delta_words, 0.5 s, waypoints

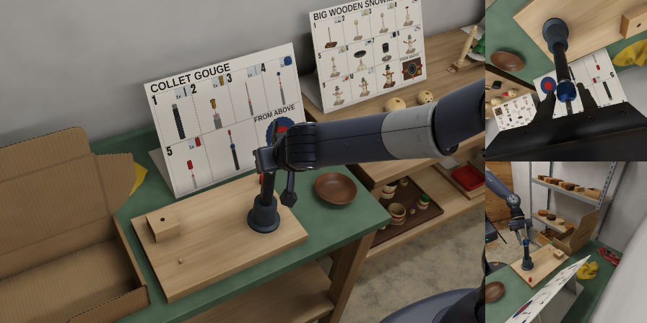R 94 723 702, -17 78 60, -96 2 -29, 45. Camera 959, 3 72 69, 100 -4 0

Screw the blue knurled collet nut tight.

R left 1 down 1 near 1 tipnear 1 ccw 35 tipleft 1
